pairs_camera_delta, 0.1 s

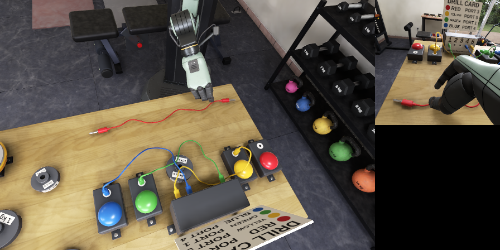R 88 -117 793, 37 49 79, 1 85 -53, 11, tips 19 35 149, 21 78 150, 8 52 90, -13 48 79. Base. Camera 679, 12 -51 -85

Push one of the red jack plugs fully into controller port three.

position x=+21 y=-10 z=+19 rotation rx=+1.3 ry=-2.8 rz=-2.6 grip=+1 thumb thumb_x=+0 thumb_y=+0 thumb_z=+0 index index_x=+1 index_y=+0 index_z=+0 middle middle_x=+0 middle_y=+0 middle_z=+0 ring ring_x=+0 ring_y=+1 ring_z=+0 | base forward=+0 left=+0 turn_left=+0.0
